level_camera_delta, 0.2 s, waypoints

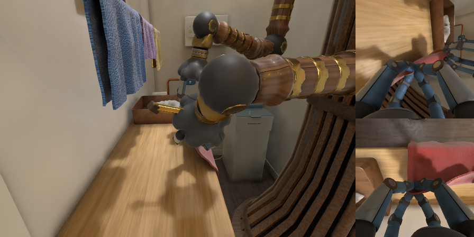R 37 210 658, -20 98 1, -71 -14 -70, 6, tips 0 -15 177, 13 -3 176, -3 11 175, -14 1 175. L 34 227 468, -12 63 77, -56 -68 47, 5, tips 0 13 176, 12 4 175, 0 -12 175, -9 -1 174. Base. Camera 1202, -1 36 93, 100 3 0

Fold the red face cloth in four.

R491512501500500501494t500507496i488503493m503491494r511499494 L490513500499500500495t500494496i490497494m500511494r507501496 B500500500
